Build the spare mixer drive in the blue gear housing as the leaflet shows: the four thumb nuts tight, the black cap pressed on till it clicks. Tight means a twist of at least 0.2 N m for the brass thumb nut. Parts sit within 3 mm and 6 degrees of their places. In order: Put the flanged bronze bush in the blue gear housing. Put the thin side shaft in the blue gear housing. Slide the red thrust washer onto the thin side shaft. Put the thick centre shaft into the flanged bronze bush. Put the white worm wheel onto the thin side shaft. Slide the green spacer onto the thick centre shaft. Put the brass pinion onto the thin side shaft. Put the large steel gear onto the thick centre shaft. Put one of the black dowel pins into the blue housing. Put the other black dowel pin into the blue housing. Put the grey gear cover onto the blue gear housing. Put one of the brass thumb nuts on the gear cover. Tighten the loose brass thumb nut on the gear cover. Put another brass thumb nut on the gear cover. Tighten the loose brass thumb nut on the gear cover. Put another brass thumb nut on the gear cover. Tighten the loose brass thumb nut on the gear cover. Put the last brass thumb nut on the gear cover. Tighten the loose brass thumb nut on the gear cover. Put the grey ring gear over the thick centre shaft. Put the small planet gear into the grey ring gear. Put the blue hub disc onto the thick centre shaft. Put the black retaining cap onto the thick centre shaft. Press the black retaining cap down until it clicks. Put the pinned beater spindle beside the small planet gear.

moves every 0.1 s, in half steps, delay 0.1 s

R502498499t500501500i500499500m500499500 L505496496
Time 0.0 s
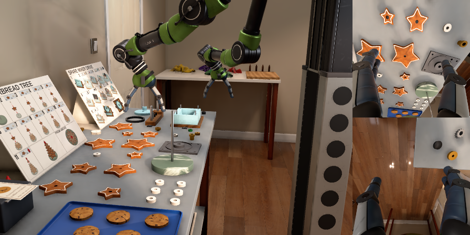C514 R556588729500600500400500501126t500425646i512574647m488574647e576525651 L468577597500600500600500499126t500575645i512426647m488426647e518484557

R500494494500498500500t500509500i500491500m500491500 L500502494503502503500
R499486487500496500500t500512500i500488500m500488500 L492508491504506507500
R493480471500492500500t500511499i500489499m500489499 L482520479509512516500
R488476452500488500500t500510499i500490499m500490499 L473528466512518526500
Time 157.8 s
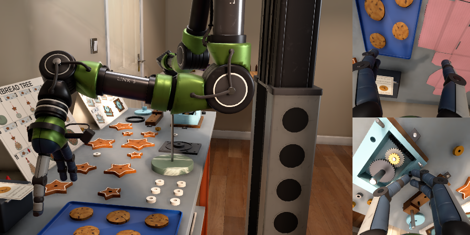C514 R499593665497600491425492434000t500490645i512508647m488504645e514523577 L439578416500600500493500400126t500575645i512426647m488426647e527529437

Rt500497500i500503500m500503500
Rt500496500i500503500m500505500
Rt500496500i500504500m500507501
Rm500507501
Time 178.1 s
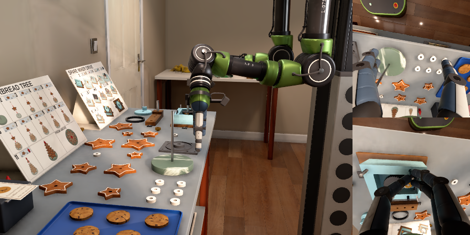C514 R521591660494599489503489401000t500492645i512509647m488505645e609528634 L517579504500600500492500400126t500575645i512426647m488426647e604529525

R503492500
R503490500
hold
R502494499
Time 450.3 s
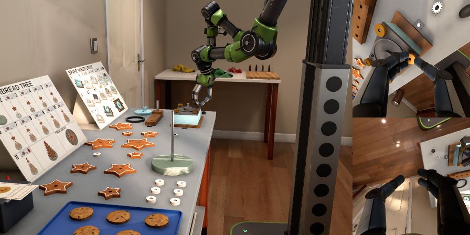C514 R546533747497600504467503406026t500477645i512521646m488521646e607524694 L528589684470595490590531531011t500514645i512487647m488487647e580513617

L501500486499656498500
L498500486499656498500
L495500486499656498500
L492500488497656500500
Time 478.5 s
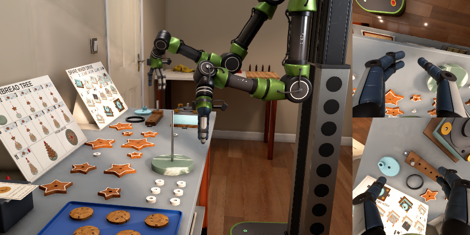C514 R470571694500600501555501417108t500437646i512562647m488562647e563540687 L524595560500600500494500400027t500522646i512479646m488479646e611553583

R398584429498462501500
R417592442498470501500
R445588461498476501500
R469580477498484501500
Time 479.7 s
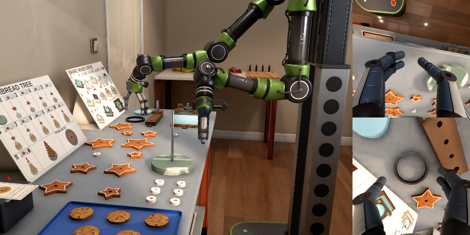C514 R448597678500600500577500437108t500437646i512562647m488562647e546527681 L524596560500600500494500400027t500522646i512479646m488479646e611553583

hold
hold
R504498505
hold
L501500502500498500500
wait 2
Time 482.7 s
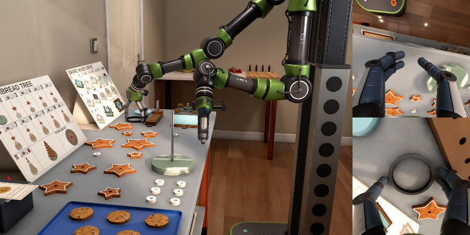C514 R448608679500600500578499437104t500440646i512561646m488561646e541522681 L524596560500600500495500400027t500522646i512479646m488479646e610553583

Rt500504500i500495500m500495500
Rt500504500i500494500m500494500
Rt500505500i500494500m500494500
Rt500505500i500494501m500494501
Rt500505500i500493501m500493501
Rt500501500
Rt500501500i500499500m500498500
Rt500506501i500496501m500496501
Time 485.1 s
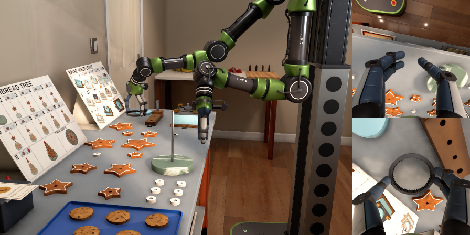C514 R448599679500600500577500437089t500447645i512553647m488554647e545526682 L524596560500600500495500400027t500522646i512479646m488479646e611553583

R501492502
hold
hold
R503496500
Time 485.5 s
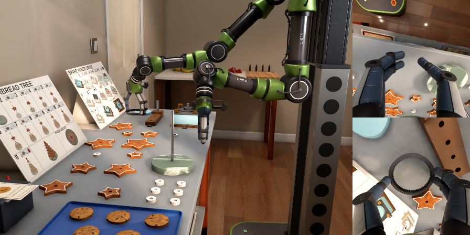C514 R448598679500600500577500437089t500447645i512553647m488554647e546526682 L524596560500600500495500400027t500522646i512479646m488479646e611553583

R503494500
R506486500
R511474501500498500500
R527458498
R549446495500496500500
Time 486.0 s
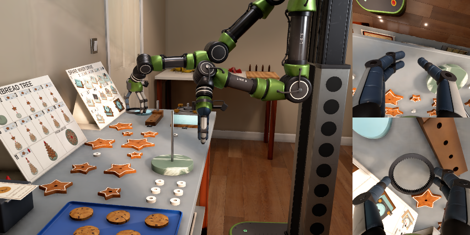C514 R448596679500600500578500437089t500447645i512553647m488554647e546527682 L524596560500600500495500400027t500522646i512479646m488479646e611553583

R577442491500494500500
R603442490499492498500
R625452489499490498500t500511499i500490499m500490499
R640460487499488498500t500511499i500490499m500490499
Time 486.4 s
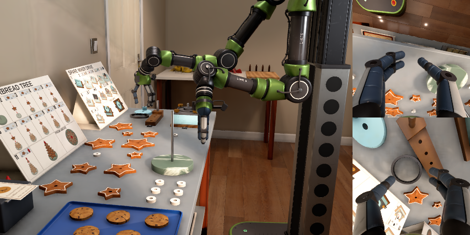C514 R460587677500600500580500440069t500458645i512544647m488545647e557536683 L524596560500600500495500400027t500522646i512479646m488479646e611553583

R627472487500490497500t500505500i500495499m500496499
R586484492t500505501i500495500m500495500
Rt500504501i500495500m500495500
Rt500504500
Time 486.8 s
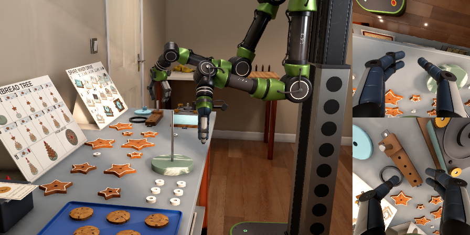C514 R477582676499600500583500444055t500465645i512537646m488538646e574545684 L524596560500600500495500400027t500522646i512479646m488479646e610553583

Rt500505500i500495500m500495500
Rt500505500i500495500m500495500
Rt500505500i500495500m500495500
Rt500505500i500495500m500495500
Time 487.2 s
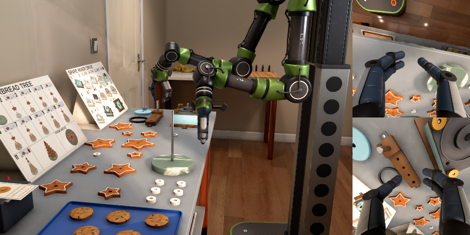C514 R479583676501600500583499444041t500472645i512530647m488531647e575546685 L524596560500600500495500400027t500522646i512479646m488479646e610553583

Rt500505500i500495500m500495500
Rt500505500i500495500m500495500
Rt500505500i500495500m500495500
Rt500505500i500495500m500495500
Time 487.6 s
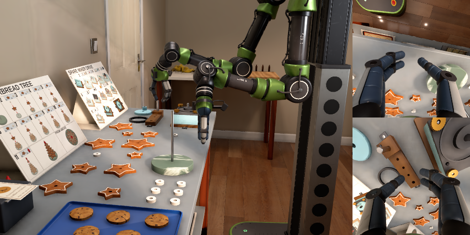C514 R479582676501600500583499444029t500478645i512524646m488526646e575546685 L524596560500600500495500400027t500522646i512479646m488479646e610553583

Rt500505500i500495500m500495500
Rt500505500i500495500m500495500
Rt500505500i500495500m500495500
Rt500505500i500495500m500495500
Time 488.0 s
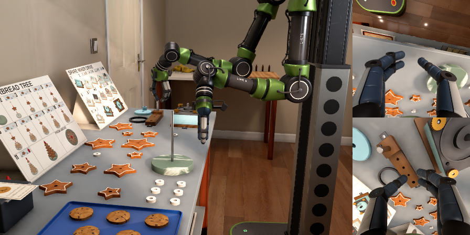C514 R479582676501600500583499444018t500484645i512519646m488520647e575546685 L524596560500600500495500400027t500522646i512479646m488479646e610553583

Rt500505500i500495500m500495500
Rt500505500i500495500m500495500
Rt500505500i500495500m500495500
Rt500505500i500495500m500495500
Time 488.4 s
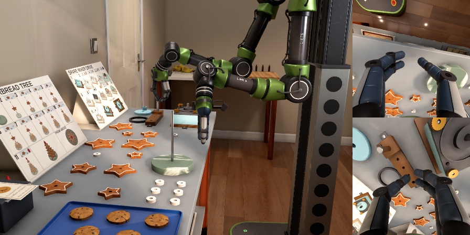C514 R479583676501600500583499444006t500490645i512513647m488514647e575546685 L524596560500600500495500400027t500522646i512479646m488479646e610553583

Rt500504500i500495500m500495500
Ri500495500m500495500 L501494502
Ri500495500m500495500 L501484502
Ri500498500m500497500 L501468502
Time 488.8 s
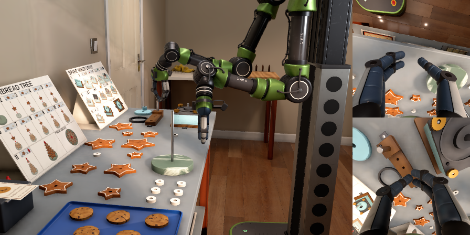C514 R479583676501600500583499444000t500495645i512507647m488508647e575546685 L524595560500600500495500400027t500522646i512479646m488479646e610553583

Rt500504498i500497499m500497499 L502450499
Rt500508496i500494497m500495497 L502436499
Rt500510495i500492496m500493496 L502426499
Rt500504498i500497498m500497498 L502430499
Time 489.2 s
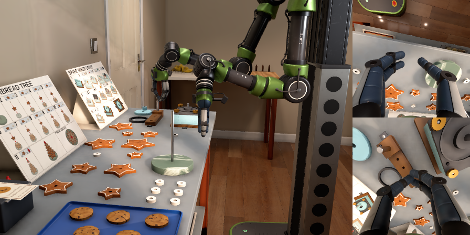C514 R479583676501600500583499444000t500497644i512505646m488505646e575546685 L524587560500600500495500400027t500522646i512479646m488479646e609553582

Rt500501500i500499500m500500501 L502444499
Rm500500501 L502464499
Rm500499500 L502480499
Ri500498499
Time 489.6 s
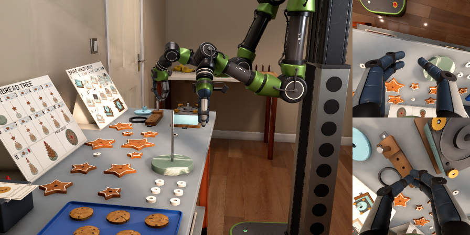C514 R479583676501600500583499444000t500497645i512506646m488506647e575546685 L524579560500600500495500400027t500522646i512479646m488479646e606553582

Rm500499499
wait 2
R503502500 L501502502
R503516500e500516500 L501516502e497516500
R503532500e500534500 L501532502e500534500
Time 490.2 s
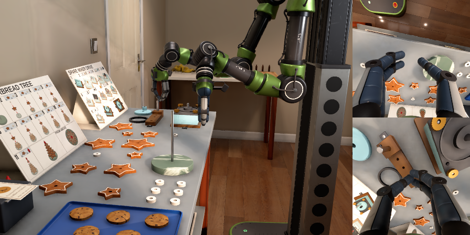C514 R479583676501600500583499444000t500497645i512505646m488506646e575546685 L524579560500600500495500400027t500522646i512479646m488479646e606553582

R501548502e497548500 L503548500e500548500
R501550502e497554500 L503552500e500554500
R501544502e497548500 L503544500e497548500
Le497532500
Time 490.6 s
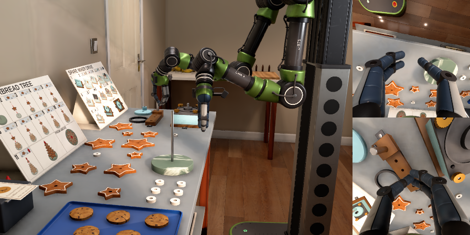C514 R479589676501600500583499444000t500497645i512505646m488506646e575552685 L524585560500600500495500400027t500522646i512479646m488479646e606559582

hold
hold
hold
R500498500t500501500i500499500
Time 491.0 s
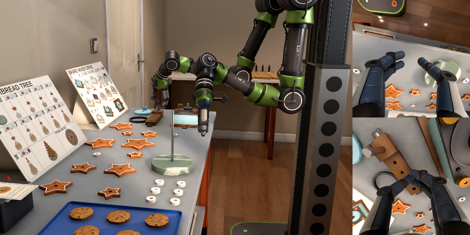C514 R479592676501600500583499444000t500497645i512505646m488506646e575556685 L524588560500600500495500400027t500522646i512479646m488479646e606563582

R497496500500502500500t500487503i500512503m500512503
R493494501500506500500t500465505i500537504m500533505
R489494502500508500500t500445500i500553500m500549501
R483494502500510500500t500455498m500539499
R480494501500514500500t500472496i500526496m500528496
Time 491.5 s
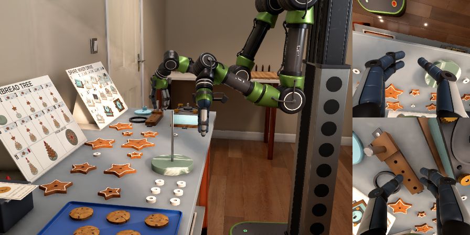C514 R478592676501600500581499442053t500465650i512536651m488534651e574555684 L524589560500600500495500400027t500522646i512479646m488479646e606563582

R479496503500516500500 L501500502
R476496503501518502500m500507498
R476498503501520502500
R476498503501520502500
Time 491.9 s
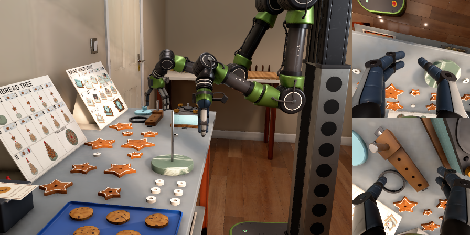C514 R474592676501600500576499435107t500437646i512561647m488561647e570553683 L524589560500600500495500400027t500522646i512479646m488479646e606563582

R477500504500520500500
R479500503500520500500
R479500503498520501500
R479500503498520501500
